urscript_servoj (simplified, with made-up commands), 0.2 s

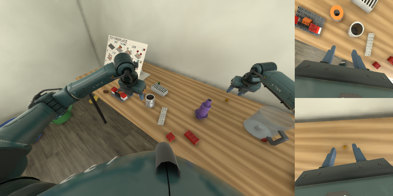R joints 68 45 -58 55 -122 73 26, 645 -452 85, 37 -13 -92, -33 -94 0, 51. L joints 61 33 -57 111 -122 102 45, 477 119 137, 28 -7 -96, -31 -95 -2, 51. Torso joints 310. Base. Camera 110 11 500, 70 10 -71, 14 -99 0
right: servoj([1.1785, 0.7803, -1.0110, 0.9612, -2.1208, 1.2702, 0.4453])
right: rq_move(138)
left: servoj([1.0716, 0.5726, -0.9912, 1.9297, -2.1232, 1.7830, 0.7793])
left: rq_move(138)
set_torso([0.310])
set_base([0.000, 0.000, 0.0000])

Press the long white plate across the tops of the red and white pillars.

left: servoj([1.1303, 0.4435, -1.0858, 1.8422, -2.0899, 1.7606, 0.9111])
